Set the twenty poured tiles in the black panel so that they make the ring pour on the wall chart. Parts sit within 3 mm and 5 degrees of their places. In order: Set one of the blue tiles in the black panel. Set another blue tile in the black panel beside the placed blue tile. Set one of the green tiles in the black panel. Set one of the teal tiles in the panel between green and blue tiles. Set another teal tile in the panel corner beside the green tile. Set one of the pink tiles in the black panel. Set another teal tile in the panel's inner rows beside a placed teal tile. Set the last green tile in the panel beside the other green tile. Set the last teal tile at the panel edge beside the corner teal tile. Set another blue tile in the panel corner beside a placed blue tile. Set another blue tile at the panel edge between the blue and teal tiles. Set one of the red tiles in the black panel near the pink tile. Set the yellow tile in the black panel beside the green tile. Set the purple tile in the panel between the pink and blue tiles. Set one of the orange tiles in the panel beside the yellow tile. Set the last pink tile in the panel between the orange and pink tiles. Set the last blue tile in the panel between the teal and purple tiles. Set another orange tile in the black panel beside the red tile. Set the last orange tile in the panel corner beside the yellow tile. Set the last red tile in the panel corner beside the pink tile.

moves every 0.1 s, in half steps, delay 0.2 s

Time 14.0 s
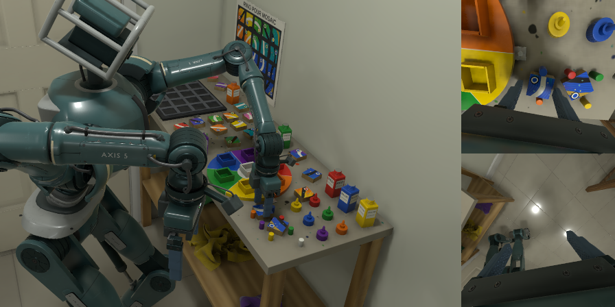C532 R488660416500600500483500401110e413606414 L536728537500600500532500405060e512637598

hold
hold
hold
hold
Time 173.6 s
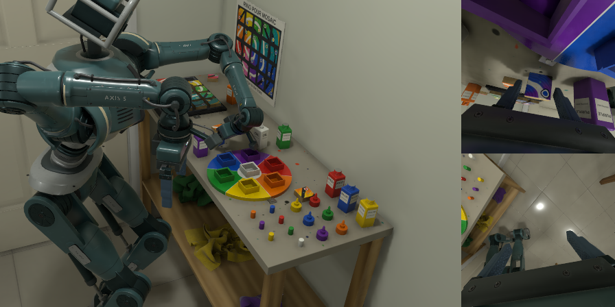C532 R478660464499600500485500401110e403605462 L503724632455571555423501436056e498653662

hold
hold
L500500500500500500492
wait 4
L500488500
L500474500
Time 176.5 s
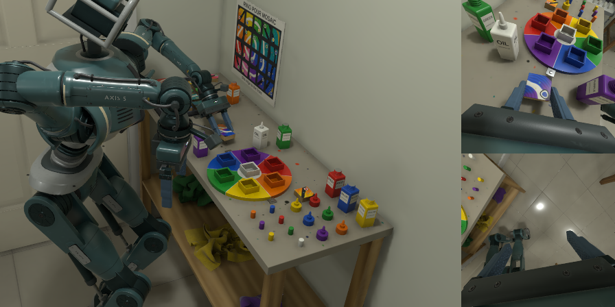C532 R478660464500600500485500401110e403605461 L508722636545571446423500436047e428659711

hold
L500512500
L500524500
L500526500
L500520500
L498514500
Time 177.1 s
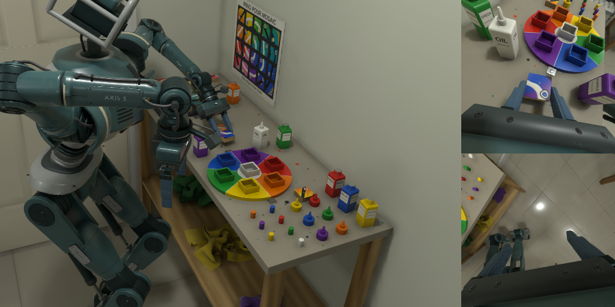C532 R478660464500600500485500401110e403605461 L508725636546571446423500436047e430659711

L500508500
L500504500
L500502500500500500517
hold
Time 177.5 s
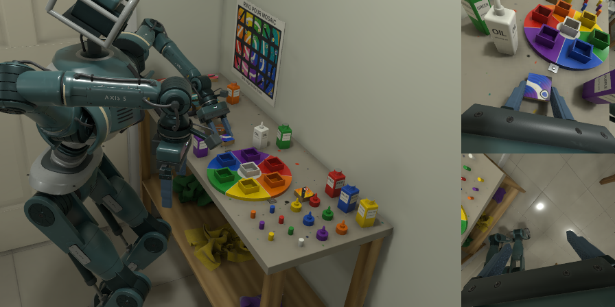C532 R478660464500600500485500401110e403605461 L508728636545571446423500436047e431659711

hold
hold
L500496500
L500486500
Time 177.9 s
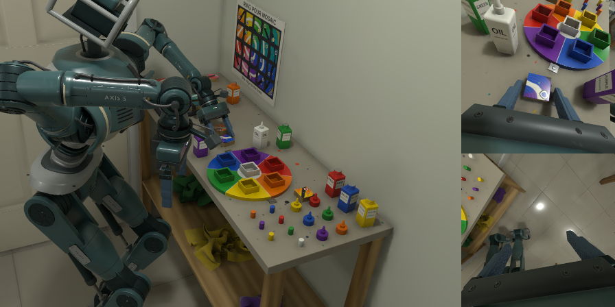C532 R478660464500600500485500401110e403605461 L508728636545571446423500436064e431659711

L500474500
L500462500
L500454500
L500460500
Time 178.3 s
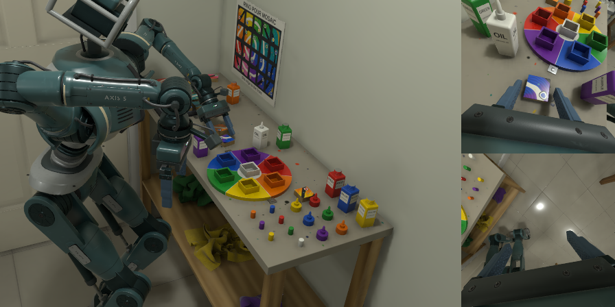C532 R478660464500600500485500401110e403605461 L508724636545571446423500436064e428659711

L500472500
L502486500
hold
L500500500
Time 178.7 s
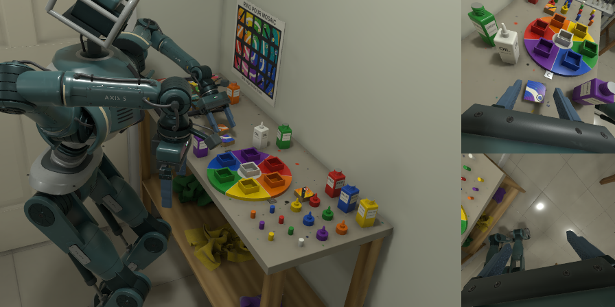C532 R478660464500600500485500401110e403605461 L508717636545571446423500436064e426659711

hold
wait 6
L502498500508500507496
L502496498520500516500
L502500498540502533500
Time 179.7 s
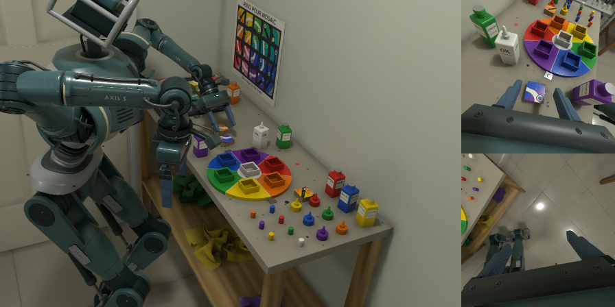C532 R478660464500600500485500401110e403605461 L508717636545571446423500436064e427659711

L502506500555502548500
L502508502560500551500
L500510502557500547500
L498512502544500534500e609474446
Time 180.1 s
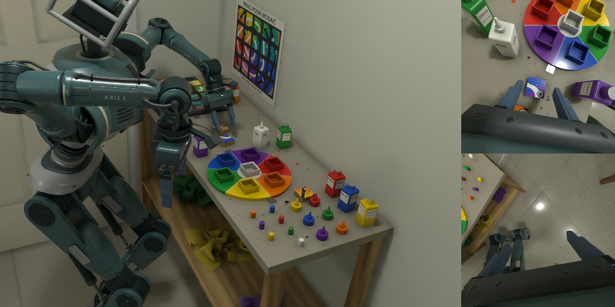C532 R478660464500600500485500401110e403605461 L509717636522593472423499437060e452655707

L498514502527500521500
L498508502512500510500
hold
hold
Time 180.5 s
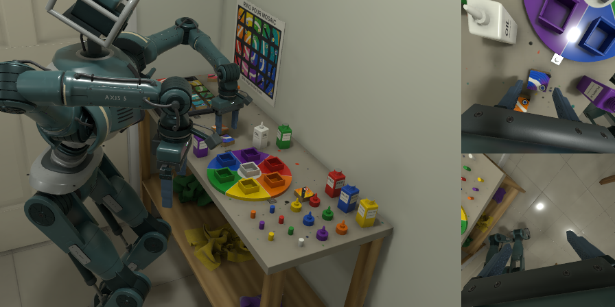C532 R478660464500600500485500401110e403605461 L508719637500600499423500436060e468652699

hold
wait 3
L500522500
L498540500
L498542500
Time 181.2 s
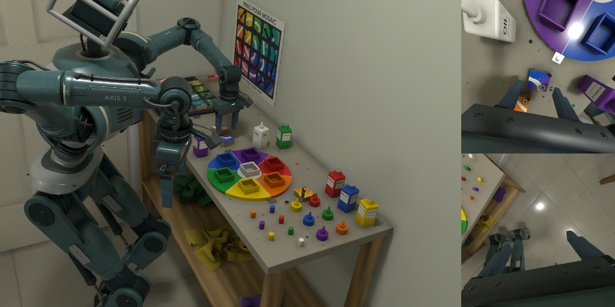C532 R478660464500600500485500401110e403605461 L508720637500600500423500436060e468652698

L500532500
L500520500
L500510500500500500480
L500504500
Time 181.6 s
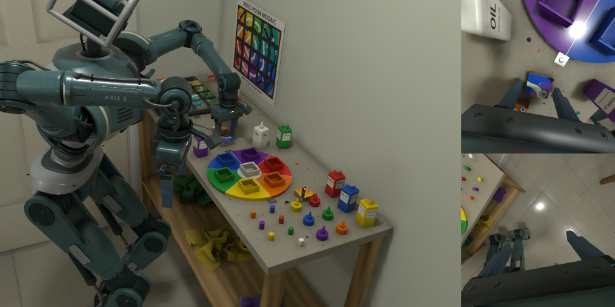C532 R478660464500600500485500401110e403605461 L508728637500600500423500436060e469654698

hold
hold
hold
L500500500500500500492
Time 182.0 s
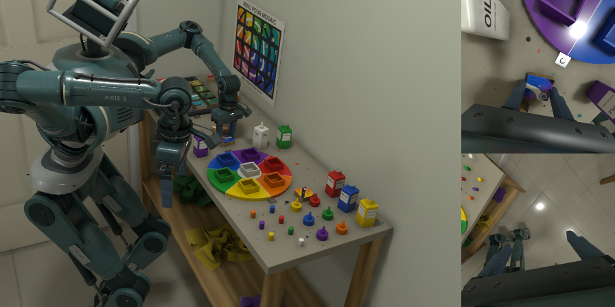C532 R478660464500600500485500401110e403605461 L508729637500600500423500436047e469654698

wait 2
L500486500
L499468504
L485450524500502500500
L467442548500504500500
L450448574500506500500
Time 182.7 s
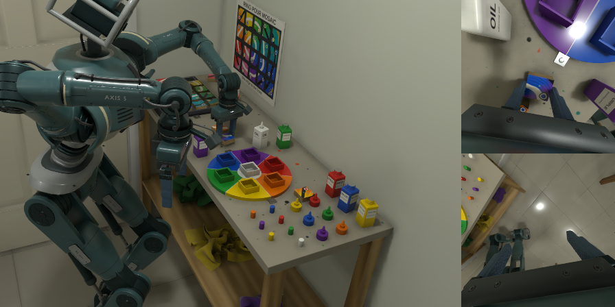C532 R478660464499600500485500401110e403605461 L508724638500600500423500436047e466653700

L440462592500508500500
L433476602502508500500
L430484605502508502500e358538524
L430488605502508502500
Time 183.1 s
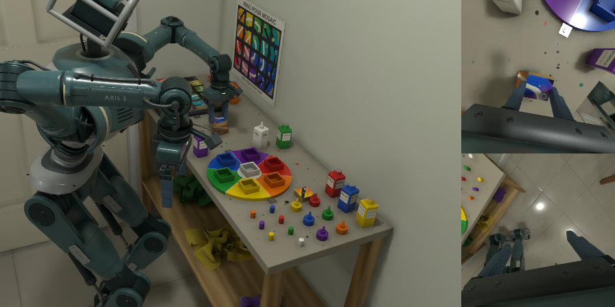C532 R478660464499600500485500401110e403605461 L497714654501600499420500440047e440656710

L430492605500508502500
L428496607502508502500
L428500607502510502500e380530472
L428502607502510502500e393526465
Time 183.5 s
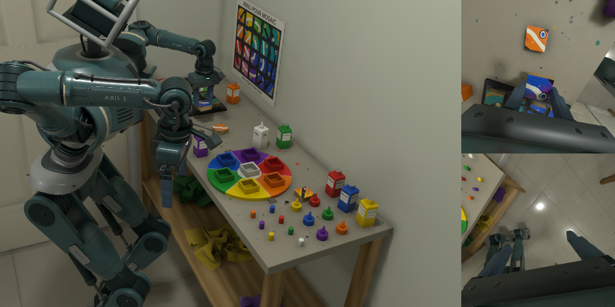C532 R478660464499600500485500401110e403605461 L481712676500600499416500445047e411664709

L430504607500508500500e406512462
L430508607500508502500e419484466
L432512604502508502500
L439518590502508500500
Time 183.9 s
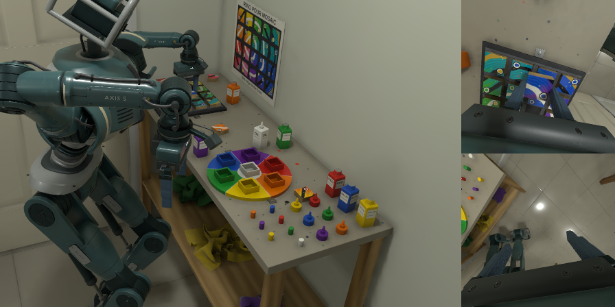C532 R478660464499600500485500401110e403605461 L466713699501600499413500451047e390666701

L448522574502506500500
L466522550502504502500
L483520528
L494514511e495506497
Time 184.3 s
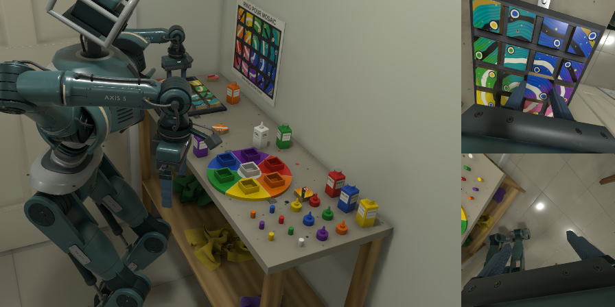C532 R478660464500600500485500401110e403605461 L454717717500600499411500455047e381665697

Le500510498
hold
hold
hold
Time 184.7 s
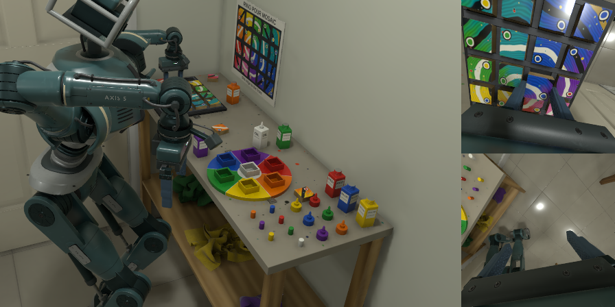C532 R478660464500600500485500401110e403605461 L453719719500600500410500456047e381666696

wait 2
L500512500
L500524500
L500528500
L500524498
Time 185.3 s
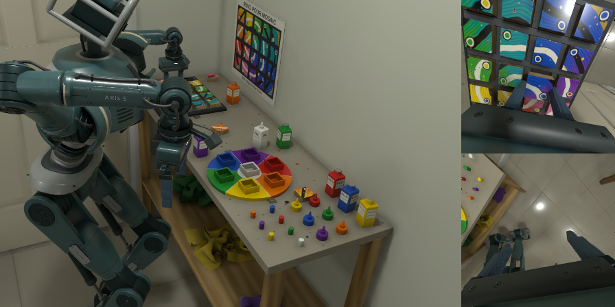C532 R478660464500600500485500401110e403605461 L453721719500600500410500456047e381666696

L500518498
L500514500
hold
L500504500502502500510
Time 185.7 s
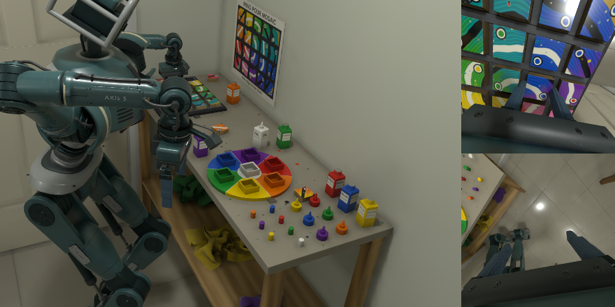C532 R478660464500600500485500401110e403605461 L453726719500600500410500456047e381666696

L500502500502502500506
L500500500500500500500
hold
hold
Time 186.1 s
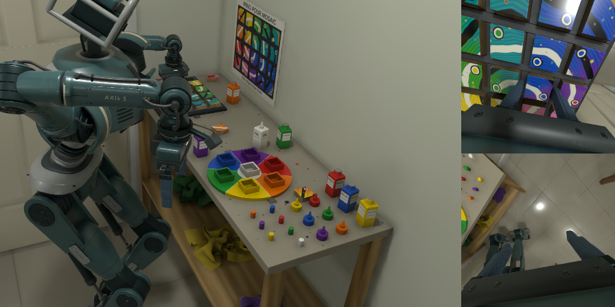C532 R478660464500600500485500401110e403605461 L453727719500600501410500456053e381666696

hold
L500484500
L505468493500504500507e502498502
L528458466500522500500e512496510
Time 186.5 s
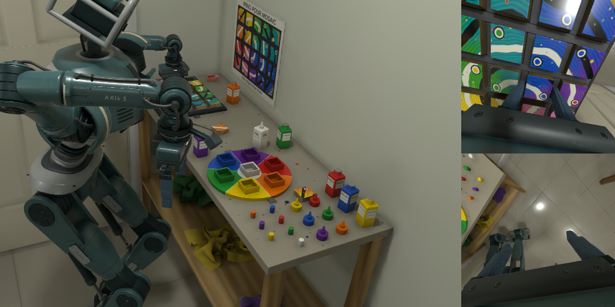C532 R478660464500600500485500401110e403605461 L453725719500600500410500456053e381666696

L554458436500540500500e536494523
L572468413498554500500e554492534
L580478402498562500500e574492540
L583486397500566500500e591486542
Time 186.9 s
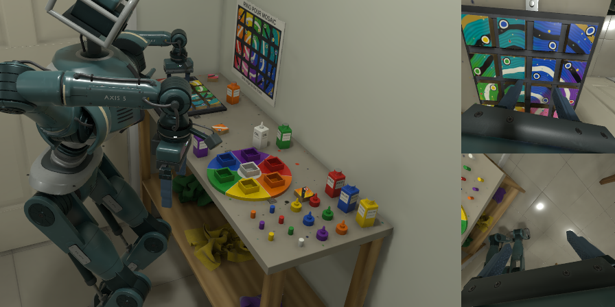C532 R478660464500600500485500401110e403605461 L463717707500600500402500481060e388665701

L587492396500568500500e605486541
L585498397498566500500e618486535
L585500397498566500500
L584504395498566500500
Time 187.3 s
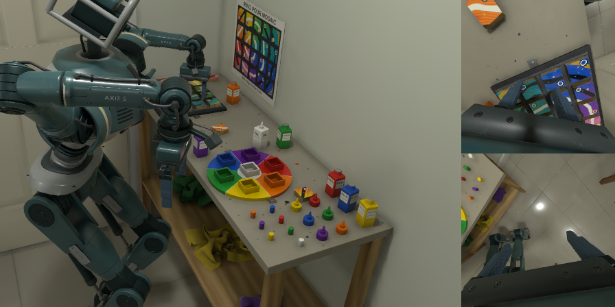C532 R478660464500600500485500401110e403605462 L481715685500600501405500530060e410662709

L581508399498564500500
L573514411498558498500
L562518426498548498500
L541520451500532498500
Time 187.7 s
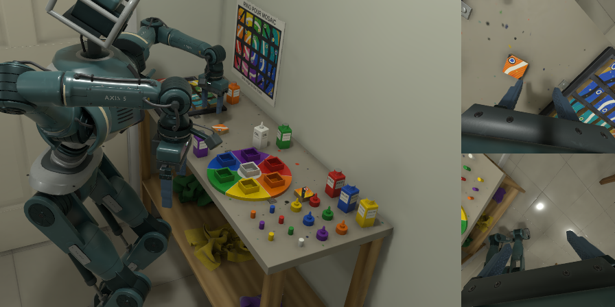C532 R478660464499600500485500401110e403605462 L498716664500600500429500570060e439657710

L521520473500518500500
L508512488
hold
hold
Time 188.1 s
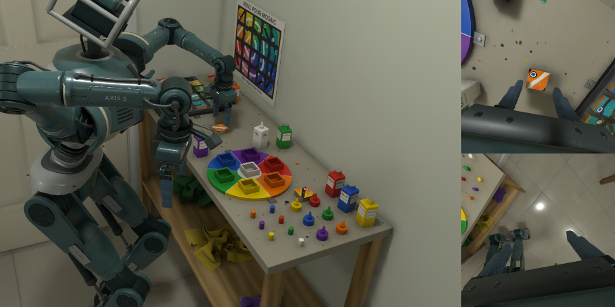C532 R478660464500600500485500401110e403605462 L504720656499600500442499581060e450656707

hold
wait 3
L500518502
L503536504
L502540502
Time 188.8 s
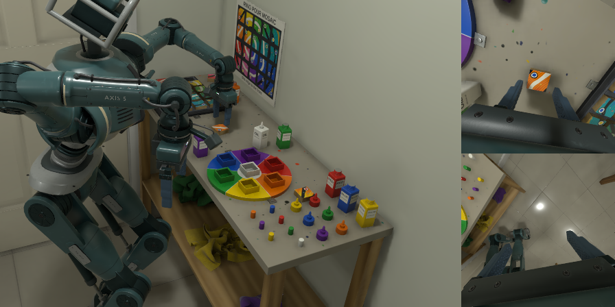C532 R478660464500600500485500401110e403605462 L504720656500600500441500581060e449656707

L500532500
L498522500
L498512500500500498480
L500504500
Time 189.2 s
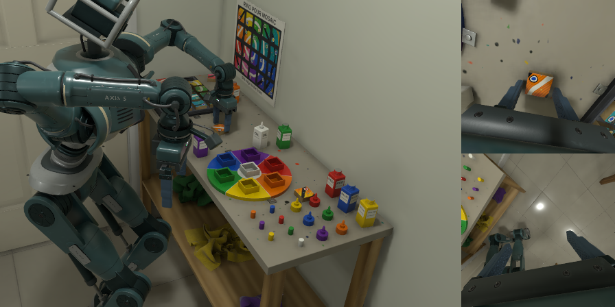C532 R478660464500600500485500401110e403605462 L504728657500600500441499581060e451657707

hold
hold
hold
hold
